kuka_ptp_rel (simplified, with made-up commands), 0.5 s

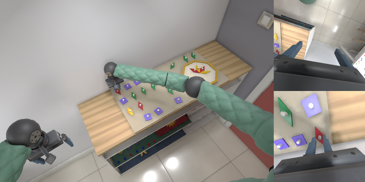R joints 62 12 -63 61 56 -93 46, 960 -19 42, 0 -1 -100, 8 100 -1, 23. L joints 82 72 -75 123 92 -98 50, 626 397 323, 0 0 -100, 0 100 0, 110. Torso joints 798. Base. Camera 264 186 990, 51 -26 -82, -55 -83 -8

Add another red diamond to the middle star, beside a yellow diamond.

R: PTP_REL {A1 -0.48, A2 -0.11, A3 -0.09, A4 -0.43, A5 -0.32, A6 0.65, A7 -0.23}
